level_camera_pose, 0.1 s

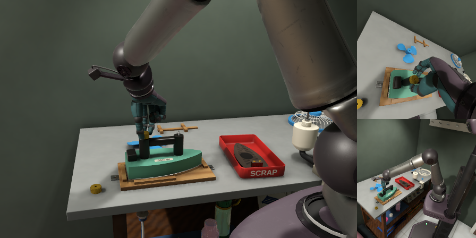R -87 297 762, 1 100 -2, 22 1 97, 30, tips 15 24 125, 24 69 125, 6 69 125, -10 41 66, -22 39 60. Base. Camera 426, 0 32 95, 100 -1 0
R478574440501600498522501597030t500500500i500500500m500500500r500500500l500500500 B500500500

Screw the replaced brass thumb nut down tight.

R478574440500600499471501596030r500500499
